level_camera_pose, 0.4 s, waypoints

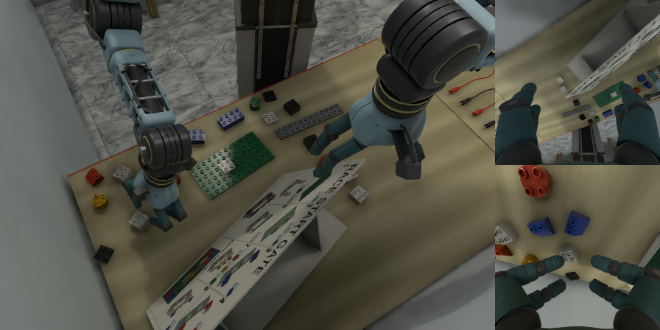R -199 730 286, -30 94 -16, 70 11 -70, 30, tips 19 -23 109, 19 23 109, -19 23 109, -19 -23 109. L 170 461 264, 0 100 0, -100 0 -4, 112, tips 19 66 131, 19 -66 131, -19 -66 131, -19 66 131. Base. Camera 792, 0 88 48, 100 0 0
R450682321470594484570511430030t500500500i500500500m500500500r500500500 L543615316500600500400500496112t500500500i500500500m500500500r500500500 B500500500

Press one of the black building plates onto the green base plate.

R432682307463591480548500412030t500500499m500499500
